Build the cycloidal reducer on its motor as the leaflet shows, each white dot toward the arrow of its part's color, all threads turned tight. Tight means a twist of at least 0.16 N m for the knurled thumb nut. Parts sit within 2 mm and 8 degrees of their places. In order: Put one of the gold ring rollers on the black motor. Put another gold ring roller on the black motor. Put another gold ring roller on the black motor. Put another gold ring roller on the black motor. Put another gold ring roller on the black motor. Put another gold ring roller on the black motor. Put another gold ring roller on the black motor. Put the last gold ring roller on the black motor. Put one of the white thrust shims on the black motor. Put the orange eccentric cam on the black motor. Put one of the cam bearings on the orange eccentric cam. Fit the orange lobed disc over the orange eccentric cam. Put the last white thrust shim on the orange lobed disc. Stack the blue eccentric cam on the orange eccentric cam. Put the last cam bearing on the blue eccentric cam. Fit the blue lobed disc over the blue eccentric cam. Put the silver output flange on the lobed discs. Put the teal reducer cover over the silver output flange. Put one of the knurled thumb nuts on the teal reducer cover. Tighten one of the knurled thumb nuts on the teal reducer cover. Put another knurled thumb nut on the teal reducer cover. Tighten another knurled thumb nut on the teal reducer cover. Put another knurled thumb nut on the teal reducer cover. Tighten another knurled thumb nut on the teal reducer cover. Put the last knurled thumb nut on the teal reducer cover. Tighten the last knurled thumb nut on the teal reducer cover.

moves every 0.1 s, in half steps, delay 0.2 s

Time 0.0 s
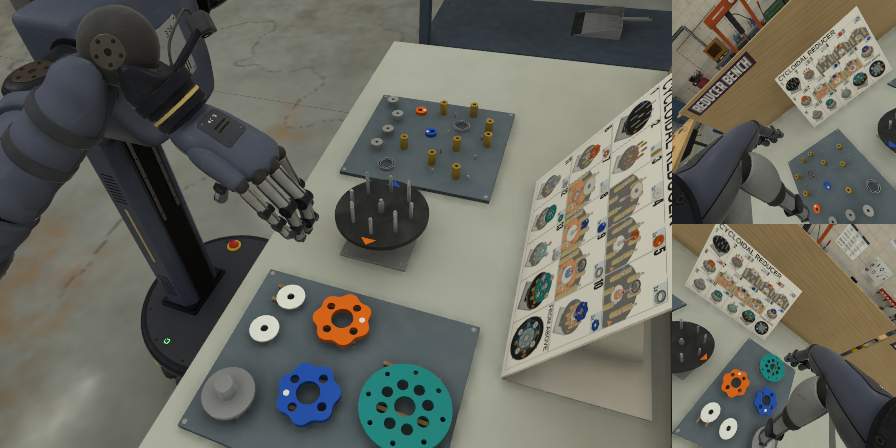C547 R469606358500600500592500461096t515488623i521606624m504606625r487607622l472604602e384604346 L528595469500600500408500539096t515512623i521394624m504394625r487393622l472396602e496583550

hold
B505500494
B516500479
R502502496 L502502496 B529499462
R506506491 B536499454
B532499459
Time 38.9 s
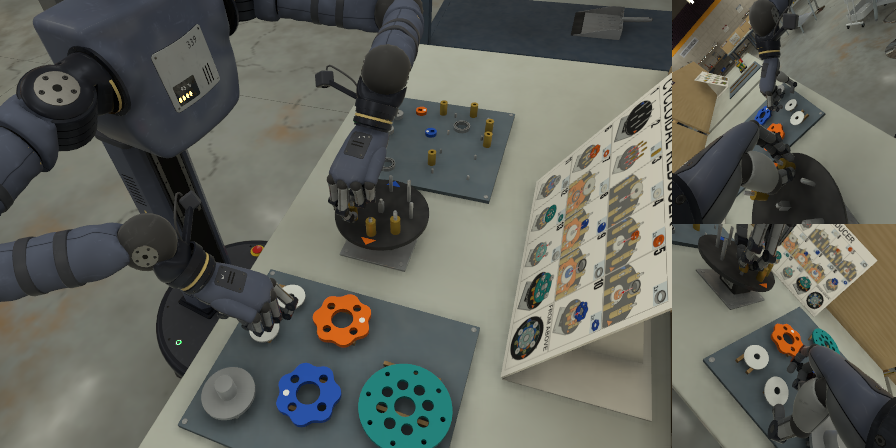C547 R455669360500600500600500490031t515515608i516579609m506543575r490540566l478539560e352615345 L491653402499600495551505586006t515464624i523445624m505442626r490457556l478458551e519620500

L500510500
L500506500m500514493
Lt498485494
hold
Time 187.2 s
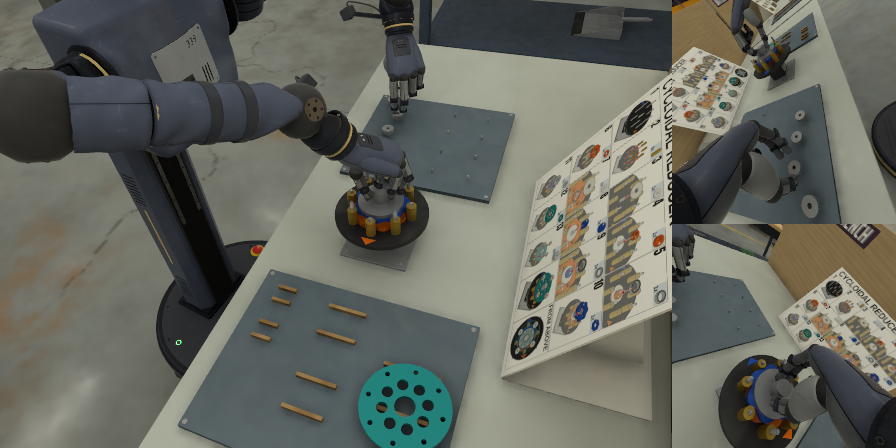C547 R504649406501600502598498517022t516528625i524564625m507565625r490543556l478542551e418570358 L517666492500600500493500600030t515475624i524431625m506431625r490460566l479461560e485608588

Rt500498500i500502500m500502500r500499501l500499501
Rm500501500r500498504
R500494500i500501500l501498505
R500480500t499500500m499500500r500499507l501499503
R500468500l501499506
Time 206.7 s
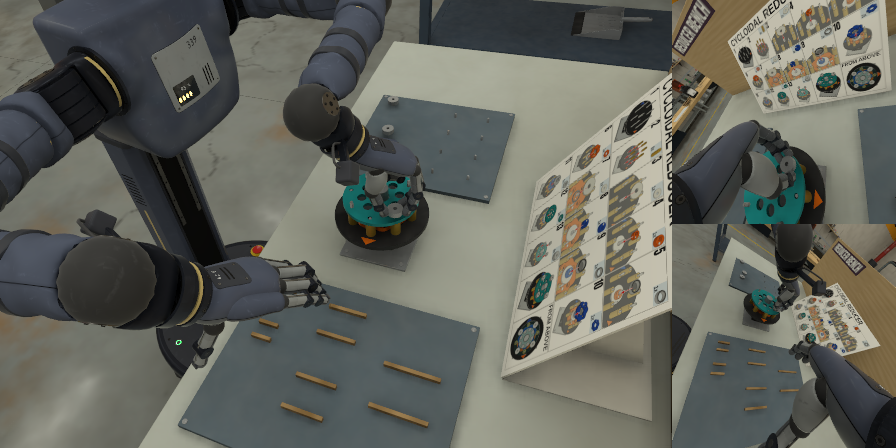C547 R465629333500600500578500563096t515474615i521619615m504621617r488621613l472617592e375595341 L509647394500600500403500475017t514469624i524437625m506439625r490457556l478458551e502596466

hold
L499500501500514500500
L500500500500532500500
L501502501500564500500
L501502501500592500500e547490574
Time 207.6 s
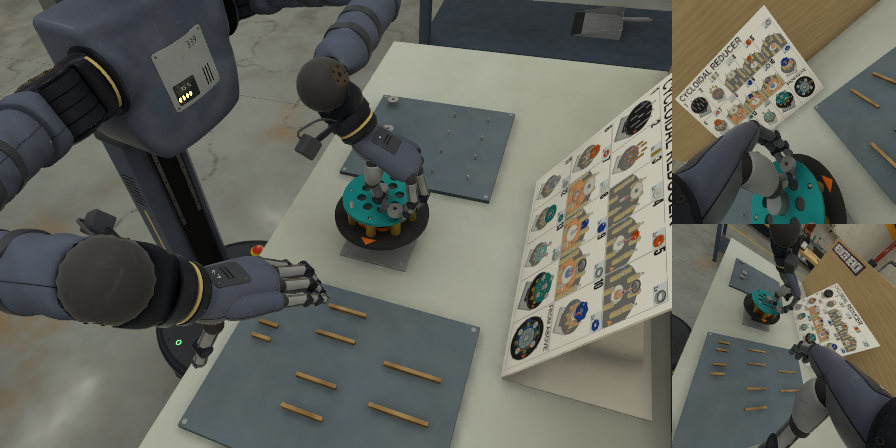C547 R465629333500600500578500563096t515474615i521619615m504621617r488621613l472617592e375595341 L509647394500600500417500556017t514469624i524437625m506438625r490457556l478458551e514595485

L499500501499600501500e521514556
L499500501499592501500
L499500501499588501500t503489497i498509498
L499500501500586503500
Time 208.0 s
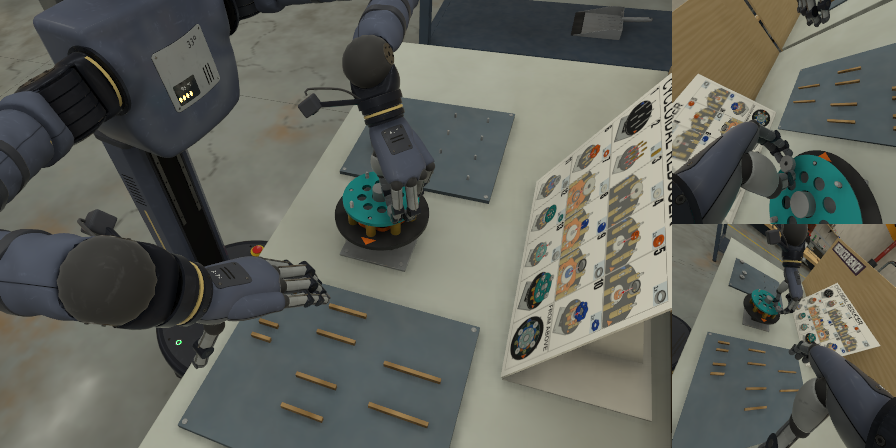C547 R465629333500600500578500563096t515474615i521619615m504621617r488621613l472617592e375595341 L509647394501600500485500599017t514469624i524437625m506438625r490457556l478458551e519599497

L499502501500584503500
Re500500500 L497502500500586500500e491530465
L497502500500590500500
L499500501501596501500
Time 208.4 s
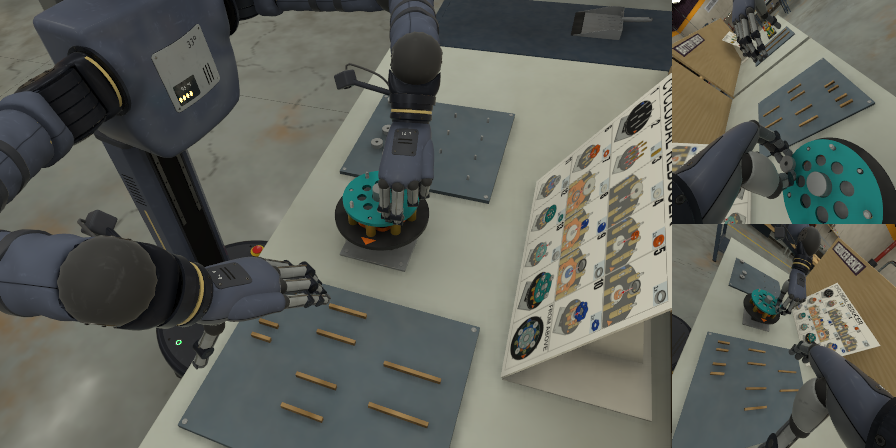C547 R465629333500600500578500563096t515474615i521619615m504621617r488621613l472617592e375595341 L509647394500600500539500592017t515469624i523436626m506438625r490457556l478458551e518607494

L499502501501602501500
Re500498500 L497502503500594500500t501494499i500505499m500502500e448490402
L497500503500574500500t499500500i500501500m500499500
Lt500501500i500498500m500498500
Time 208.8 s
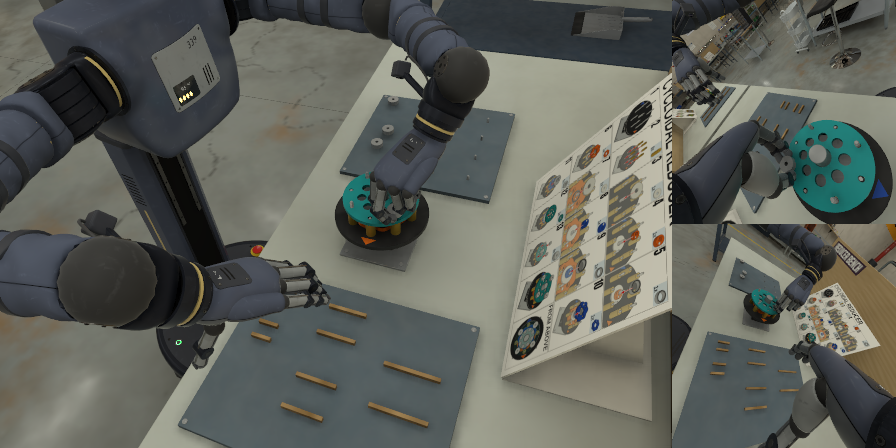C547 R465629332500600500578500563096t515474615i521619615m504621617r488621613l472617592e375595341 L509647394499600500592501539018t514470625i523437626m506439625r490457556l478458551e510609476

R500498503e500502500 L499500501501490499500t501502500i500496500m500497500e509494513
L501500501500448497500t501502499i500495500m500496500
L503502503501414499500m500498500
L501500504500400500500m500499500e549492601
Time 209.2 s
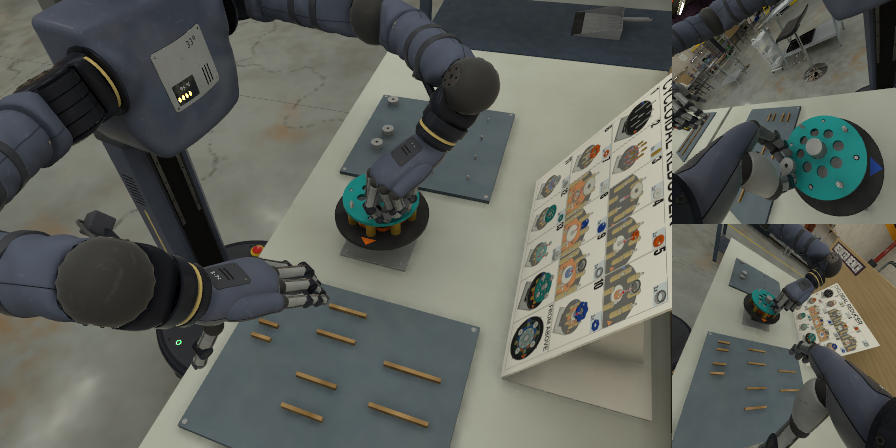C547 R465629333500600500578500563096t515474615i521619615m504621617r488621613l472617592e375595341 L509647394500600500589500546024t514473625i523434626m506435625r490457556l478458551e510607476

L500498503497398500500m500499500r500501502l500501501
L500496500497404500500r500500503
L499498499497410500500r500500503l500501501e510448545
L499498499497416500500t500500501r500500503l501501505
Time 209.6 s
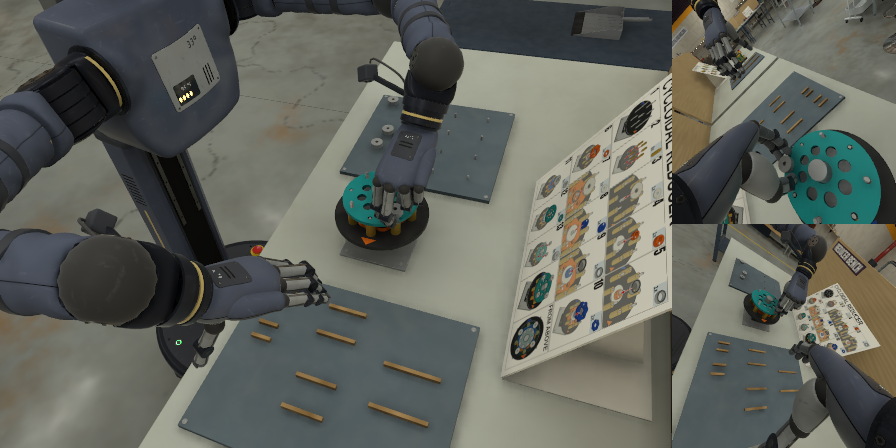C547 R465629333500600500578500563096t515474615i521619615m504621617r488621613l472617592e375595341 L509647394500600501536499593026t515474624i523432626m506434625r490458558l478459551e518604494

L500498500500418500500i500501500r500503504
L500500500500418500500r500502504e491458492
L499500499500416500500m501499501r500502503l500500502e491488478
L499500499500408500500r500500502l500500502
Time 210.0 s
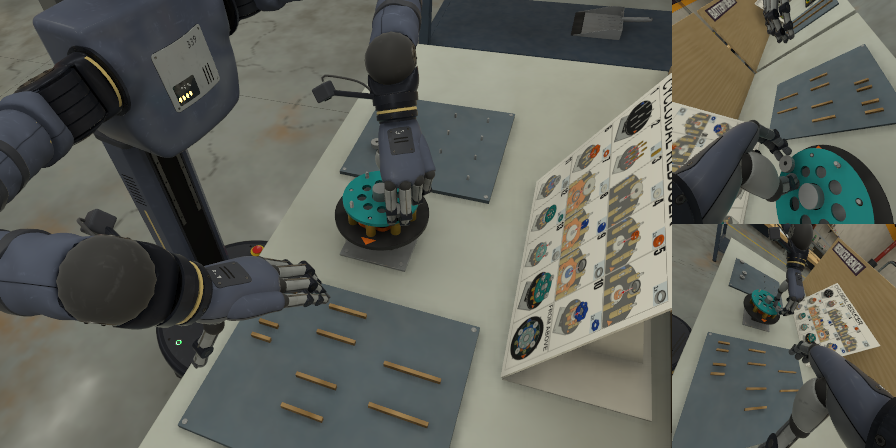C547 R465629333500600500578500563096t515474615i521619615m504621617r488621613l472617592e375595341 L509647394500600501468499595026t515474625i523433626m506433625r490460563l478460556e517592497

L500500500500402500500r500500502
L500498500499396499500r500500502l500500502
L499498499500394500500
L499498499501392499500l501500501e450490411
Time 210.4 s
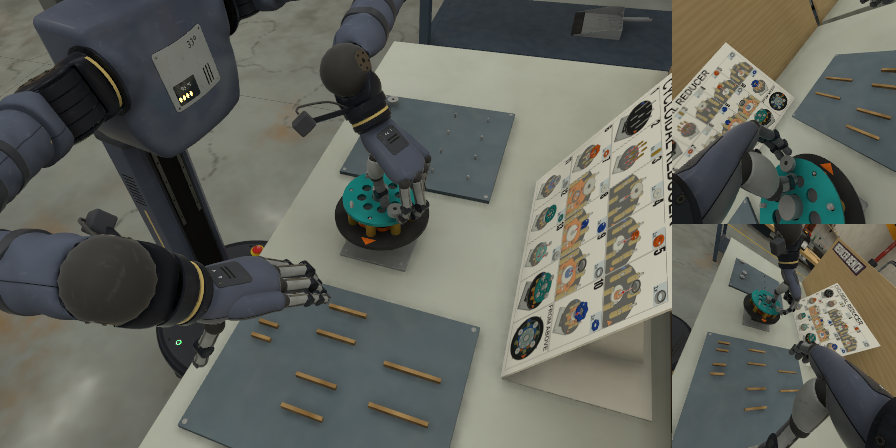C547 R465629333500600500578500563096t515474615i521619615m504621617r488621613l472617592e376595341 L509647394500600500418500558027t515474625i523433626m507432626r490460565l478460558e513590486

L500500500501396499500t500495500i500506500m500505500e450508413
L499500501501416499500t500494500m500506500e463536431
L497502503501442501500t500494500i500507500m500506500
L499502501501480501500t501497499i500503499m500502499
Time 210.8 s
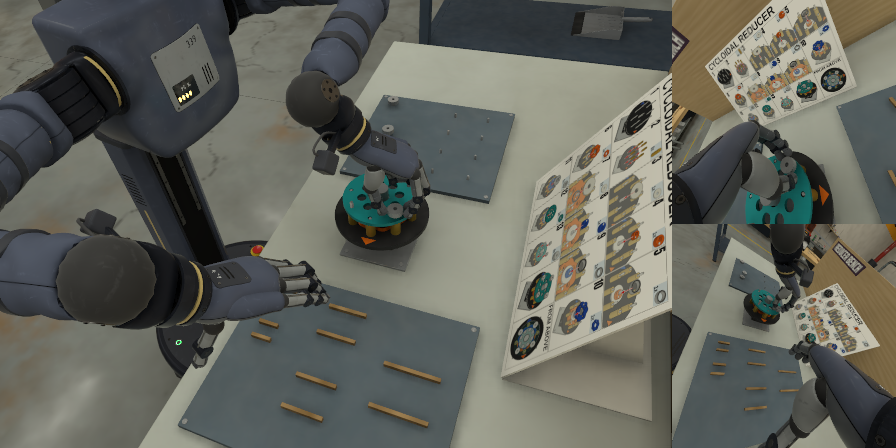C547 R464629333500600500578500563096t515474615i521619615m504621617r488621613l472617592e375595341 L509647394501600499401501490020t515471625i523437626m507436626r490460566l479460559e504592470

L499502501503518500500t502493498i499505498m499503498r500500499l500500499
L499502501501562501500t502488496i499507497m499505497r500500497l500500497
L499502501501594501500t502486496i499508498m500506498
L500500503500606500500t501487496i499508498m500506498r500500497l501500497
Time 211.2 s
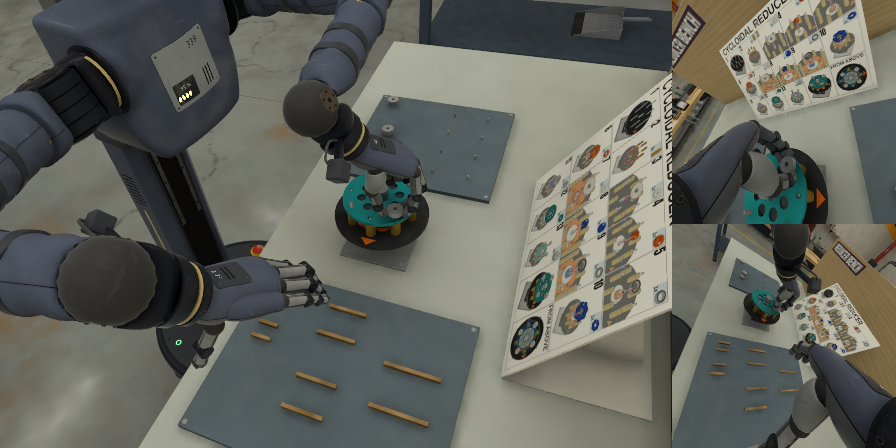C547 R465629333500600500578500563096t515474615i521619615m504621617r488621613l472617592e375595341 L509647394500600500400500500018t515470624i524438626m506437625r490460565l479460558e506593472

L500500503499608501500r500500497e546508588
L499500501499608501500t500488496l501499498
L499500501500608500500r500500497l500500498
L499500501500600500500
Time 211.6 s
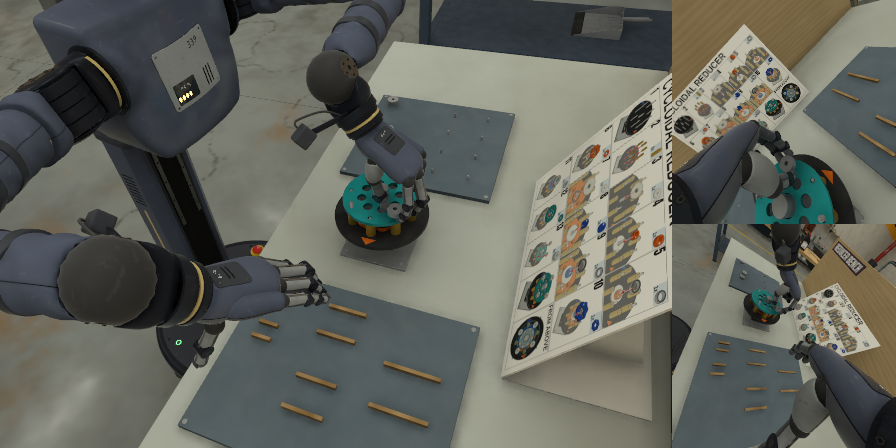C547 R465629333500600500578500563096t515474615i521619615m504621617r488621613l472617592e375595341 L509647394500600500430500571017t516469624i524437626m506437625r490460561l479460555e516595489

L499500501500592503500i498509497r500499497l500500498
L499500501500588503500e509534519
L499500501500584503500
L499500501500584503500t501488497r500499499l500499499
